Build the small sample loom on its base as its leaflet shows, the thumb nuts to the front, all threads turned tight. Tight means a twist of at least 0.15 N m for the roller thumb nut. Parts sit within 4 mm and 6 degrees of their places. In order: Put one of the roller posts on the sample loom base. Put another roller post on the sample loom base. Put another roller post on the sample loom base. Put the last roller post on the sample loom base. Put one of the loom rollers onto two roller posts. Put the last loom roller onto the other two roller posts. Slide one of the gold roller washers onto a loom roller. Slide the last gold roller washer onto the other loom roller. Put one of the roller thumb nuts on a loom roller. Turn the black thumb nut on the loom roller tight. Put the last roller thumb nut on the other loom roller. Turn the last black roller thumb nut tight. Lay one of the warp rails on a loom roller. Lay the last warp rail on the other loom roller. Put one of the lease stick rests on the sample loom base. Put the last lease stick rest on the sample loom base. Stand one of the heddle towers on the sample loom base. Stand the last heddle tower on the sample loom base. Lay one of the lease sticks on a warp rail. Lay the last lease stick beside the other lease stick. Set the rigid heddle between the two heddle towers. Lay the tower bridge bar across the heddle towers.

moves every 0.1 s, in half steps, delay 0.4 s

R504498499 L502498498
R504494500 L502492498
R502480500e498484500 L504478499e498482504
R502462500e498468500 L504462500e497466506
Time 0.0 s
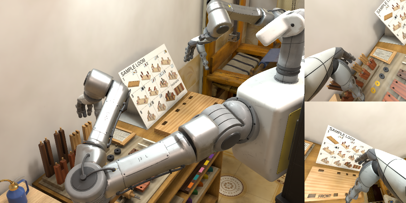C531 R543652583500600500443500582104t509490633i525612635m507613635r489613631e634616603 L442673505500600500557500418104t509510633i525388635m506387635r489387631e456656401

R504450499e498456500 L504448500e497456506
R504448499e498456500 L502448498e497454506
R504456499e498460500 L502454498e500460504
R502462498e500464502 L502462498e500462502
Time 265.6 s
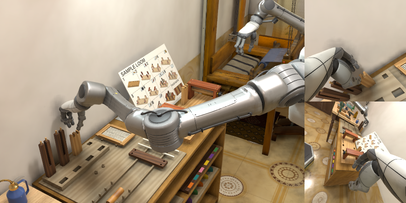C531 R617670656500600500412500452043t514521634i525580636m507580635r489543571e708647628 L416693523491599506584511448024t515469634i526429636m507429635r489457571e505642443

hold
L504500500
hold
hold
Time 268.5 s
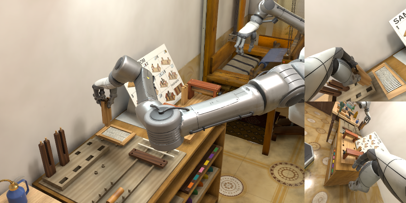C531 R617670656500600500412500452043t514521634i525580636m507580635r489543571e708646628 L454674540490599505585511448011t516464634i526437636m507437635r489454561e505637438

L600488553t501482494
L600490555t500482494
L600492557t500482494
L597494560t500482494
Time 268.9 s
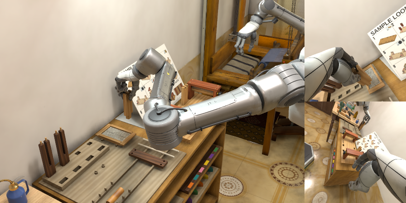C531 R617670656500600500412500452043t514521634i525580636m507580635r489543571e708646628 L475671550491599505585510448011t516464634i526437636m507437635r489453560e504640447

L595496562t500482494
L591498562t500482494e510522602
L593498562t500482494e512514600
L593498564t500482494e510490600
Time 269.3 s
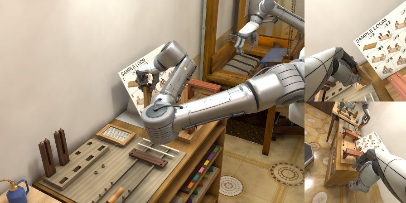C531 R617670656500600500412500452043t514521634i525580636m507580635r489543571e708646628 L496670562492600505585510448011t516464634i526437636m507437635r489453560e503648464

L593502562t500482494e506460597
L592510558t500482494e505446589
L592518552500502498500t500482494i498510496e511448586
L593528544t500482494e518456583
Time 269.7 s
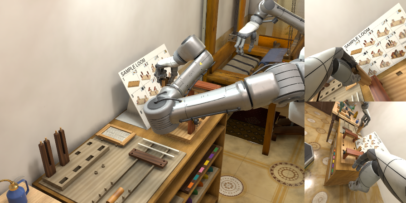C531 R617670656500600500412500452043t514521634i525580636m507580635r489543571e708646628 L512670573492600505585509448011t516464634i526437636m507437635r489453560e505651480

L594536540t500482494e524458584
L592542538t500482494e530458584
L592544536500500498500t499482495m500508497e538454587
L590544535t499482495e547462589
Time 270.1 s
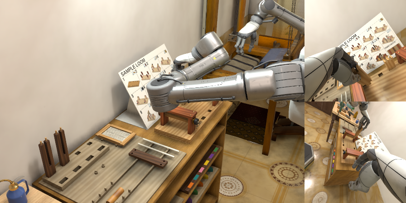C531 R617670656500600500412500452043t514521634i525580636m507580635r489543571e708646628 L535673588492600505585509448011t516464634i525437636m507437635r489453560e508639504

L587544533t499482494e552474583
L562546524t499482494e541484560
L534546516t499482494e530504536
L513528506t499482494
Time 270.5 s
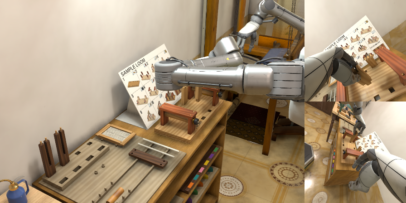C531 R617670656500600500412500452043t514521634i525580636m507580635r489543571e708646628 L554683596492600505585509448011t516464635i525437636m507437635r489453560e516630523

Lt499482494i499509497
Lt499482494
Lt499482494
Lt499482494
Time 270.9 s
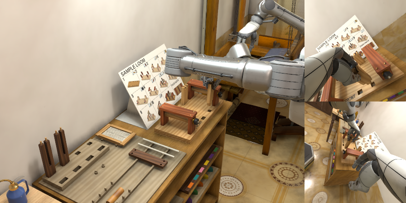C531 R617670657500600500412500452043t514521634i525580636m507580635r489543571e708646628 L566693602492600504585509448011t516464635i525437636m507437636r489453560e522630532

Lt499482494
L496498498t499482494
L497500496t499482494
L497500496t499482494
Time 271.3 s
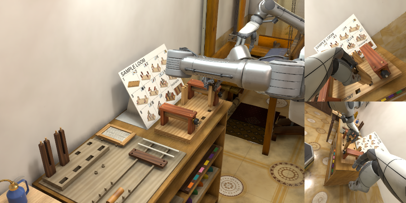C531 R617670656500600500412500452043t514521634i525580636m507580635r489543571e708646628 L566693601493600504585509448011t516464635i526437636m507437636r489453560e522630532

Lt499482494
Lt499482494
Lt499482494
L500502498t499482494
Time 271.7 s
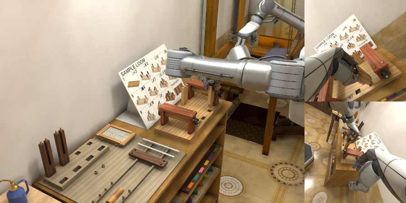C531 R617670656500600500412500452043t514521634i525580636m507580635r489543571e708646628 L566693601493600504585508448011t516464635i526437636m507437636r489453560e522630531

L500512498t499482494
L498520500498500500500t499482494
L498522500t499482494
L500518498t499482494
L500510498t499482494
